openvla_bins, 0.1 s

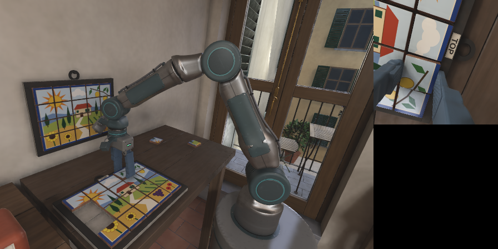R -263 173 731, -9 94 34, -84 -25 48, 54. Base. Camera 1332, 10 -93 -35

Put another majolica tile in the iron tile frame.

128 128 128 128 128 128 183 128 128 128
